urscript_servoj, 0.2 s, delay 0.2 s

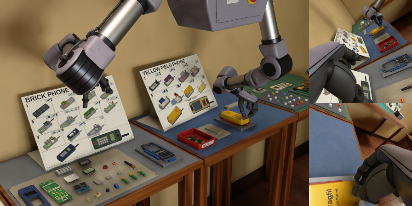R joints -19 9 86 -19 -91 132, 188 -431 58, -1 1 -100, -60 -80 0, 10, tips 15 32 124, 22 60 125, 5 54 124, -12 43 56, -28 40 51. L joints -18 53 125 90 -68 -58, 319 281 289, 0 -17 -99, -18 97 -17, 96, tips 15 12 123, 26 -105 124, 5 -106 125, -16 -106 122, -40 -102 103. Torso joints 731. Base. Camera -832 924 767, 73 -58 -36, -63 -78 -3
servoj([-0.3363, 0.1589, 1.5082, -0.3392, -1.5958, 2.2989]) # right
rq_move(229) # right
set_thumb([0.015, 0.032, 0.124]) # right
set_index([0.022, 0.060, 0.125]) # right
set_middle([0.005, 0.054, 0.124]) # right
set_ring([-0.012, 0.043, 0.056]) # right
set_little([-0.028, 0.040, 0.051]) # right
servoj([-0.3096, 0.9307, 2.1803, 1.5647, -1.1907, -1.0155]) # left
rq_move(0) # left
set_thumb([0.015, 0.012, 0.123]) # left
set_index([0.026, -0.105, 0.124]) # left
set_middle([0.005, -0.106, 0.125]) # left
set_ring([-0.016, -0.106, 0.122]) # left
set_little([-0.040, -0.102, 0.103]) # left
set_torso([0.731])
set_base([0.000, 0.000, 0.0000])

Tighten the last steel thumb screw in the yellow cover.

servoj([-0.5979, 0.1855, 1.6058, -0.6040, -0.9637, 1.7383]) # right
rq_move(214) # right
set_thumb([0.015, 0.031, 0.124]) # right
set_index([0.022, 0.062, 0.125]) # right
set_middle([0.005, 0.059, 0.124]) # right
set_little([-0.027, 0.040, 0.051]) # right
set_base([0.000, 0.000, 0.0001])
